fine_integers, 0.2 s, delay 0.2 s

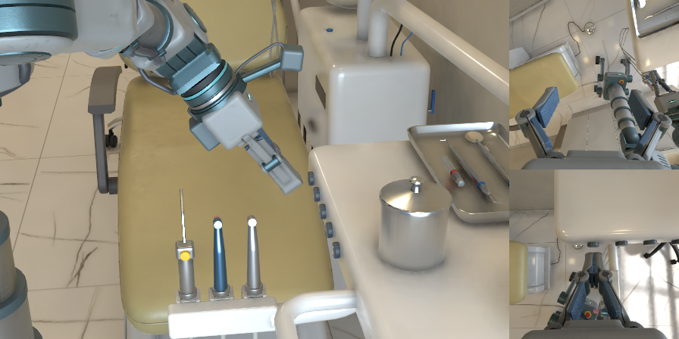R 456 30 980, 53 24 -81, 41 -91 0, 0. L 522 255 1205, 0 0 -100, 0 -100 0, 96. Camera 704 -818 1433, -29 85 -45, 95 31 -2
45567,2996,98048,-28133,-6035,-9021,0,52192,25511,120516,31400,22,-42,9600

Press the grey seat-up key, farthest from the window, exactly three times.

46622,3526,98056,-28141,-6030,-9008,35,52186,25512,120517,31410,20,-23,9600
